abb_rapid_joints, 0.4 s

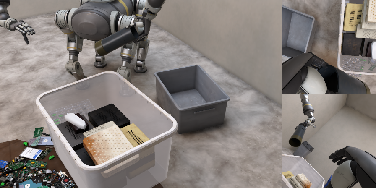R joints 63 66 -73 94 13 48 18, 518 -191 518, 28 67 -69, 24 65 72, 81, tips 12 -11 103, 18 89 104, 3 90 105, -11 90 102, -23 85 87. L joints -2 66 18 117 88 -61 103, 463 324 566, 6 -90 -44, 16 -43 89, 62, tips 13 -4 105, 17 -78 107, 4 -79 105, -10 -76 102, -24 -77 91. Torso joints 12. Camera 1717 772 1151, -78 -26 -57, -29 96 -3
T_ROB_R: MoveAbsJ [63.3,66.3,-73.4,94.3,12.9,47.9,18.1], vmax, fine, tool0;
T_ROB_R: g_MoveTo 80.6;
T_ROB_R: Set_thumb [12.3,-10.8,103.1];
T_ROB_R: Set_index [17.7,88.9,104.1];
T_ROB_R: Set_middle [3.4,89.5,105.4];
T_ROB_R: Set_ring [-10.8,89.8,102.4];
T_ROB_R: Set_little [-23.0,84.8,87.4];
T_ROB_L: MoveAbsJ [-2.4,66.1,18.4,116.6,88.5,-61.4,103.3], vmax, fine, tool0;
T_ROB_L: g_MoveTo 62.1;
T_ROB_L: Set_thumb [12.9,-3.7,104.7];
T_ROB_L: Set_index [17.0,-78.1,107.2];
T_ROB_L: Set_middle [3.6,-78.5,105.3];
T_ROB_L: Set_ring [-10.4,-75.9,102.0];
T_ROB_L: Set_little [-23.6,-77.2,90.6];
Set_torso [12.0];

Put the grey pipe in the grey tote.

T_ROB_R: MoveAbsJ [63.3,66.2,-73.3,94.5,12.9,47.9,17.9], vmax, fine, tool0;
T_ROB_R: g_MoveTo 80.2;
T_ROB_R: Set_thumb [12.3,-11.5,102.7];
T_ROB_R: Set_index [17.7,88.2,104.6];
T_ROB_R: Set_middle [3.5,89.7,105.4];
T_ROB_R: Set_ring [-10.7,89.4,102.4];
T_ROB_R: Set_little [-23.4,87.4,85.5];
T_ROB_L: MoveAbsJ [-24.5,56.4,39.1,125.6,67.5,-71.0,114.7], vmax, fine, tool0;
T_ROB_L: g_MoveTo 47.3;
T_ROB_L: Set_thumb [15.2,-44.5,95.4];
T_ROB_L: Set_index [15.7,-65.0,108.3];
T_ROB_L: Set_middle [4.7,-63.4,104.2];
T_ROB_L: Set_ring [-10.0,-72.8,102.0];
